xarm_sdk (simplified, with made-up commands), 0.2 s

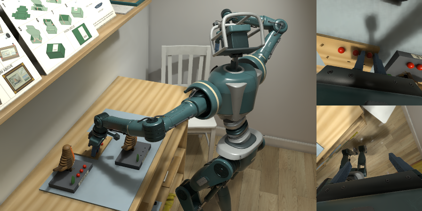R 287 -302 1187, 0 0 -100, 0 -100 0, 110. L 387 600 885, 23 11 -97, -42 91 0, 25. Base. Camera -721 1365 1979, 57 -63 -53, -73 -68 2
right.set_servo_cartesian([287.1, -301.7, 1187.2, 180.0, 0.0, 0.0])
right.set_gripper_position(850)
left.set_servo_cartesian([386.5, 599.7, 884.9, -180.0, 14.9, -154.9])
left.set_gripper_position(192)
base.move(0.0, 0.0, 0.0)

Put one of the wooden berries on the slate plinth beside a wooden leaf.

right.set_servo_cartesian([287.1, -301.8, 1187.2, 180.0, 0.0, 0.0])
left.set_servo_cartesian([386.6, 599.5, 884.9, -180.0, 14.9, -154.9])
left.set_gripper_position(53)
